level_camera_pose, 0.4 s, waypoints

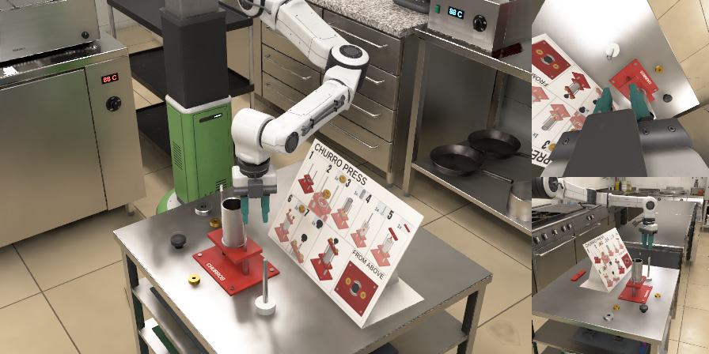R -33 886 1248, 0 100 0, -100 0 -8, 34. Base. Camera 1949, -1 53 85, 100 1 0
R492722562500600500400500492034 B500500500

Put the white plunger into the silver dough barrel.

R497735551500600500400500492034
